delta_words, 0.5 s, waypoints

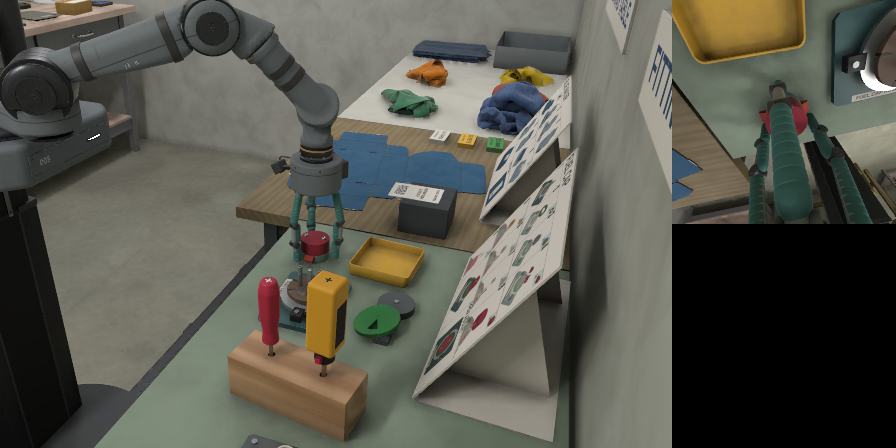R -25 626 1065, 0 100 -1, 19 -1 -98, 74. Base. Camera 646, 1 47 88, 100 -3 0

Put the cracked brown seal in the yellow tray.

R right 1 up 89 near 20 cw 2 open 18 B500500500
